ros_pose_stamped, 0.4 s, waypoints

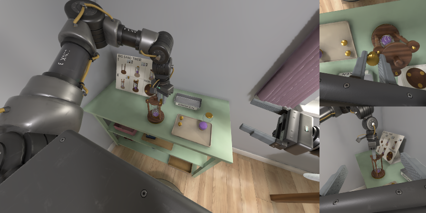R 426 -134 1184, 25 97 -7, 97 -24 8, 110. L 506 210 1019, 0 0 -100, 28 96 0, 24. Camera 120 35 1450, 59 29 -75, 44 -90 0
right_pose: {position: {x: 0.4263, y: -0.1335, z: 1.1842}, orientation: {x: -0.559, y: -0.472, z: -0.556, w: 0.395}}
right_gripper: {position: 0.1100}
left_pose: {position: {x: 0.5063, y: 0.2100, z: 1.0191}, orientation: {x: -0.140, y: -0.990, z: 0.002, w: 0.001}}
left_gripper: {position: 0.0236}

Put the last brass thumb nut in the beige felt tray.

right_pose: {position: {x: 0.4264, y: -0.1341, z: 1.1841}, orientation: {x: -0.559, y: -0.472, z: -0.556, w: 0.395}}
left_pose: {position: {x: 0.4952, y: 0.1489, z: 0.9882}, orientation: {x: -0.478, y: -0.878, z: 0.000, w: 0.002}}
left_gripper: {position: 0.0000}
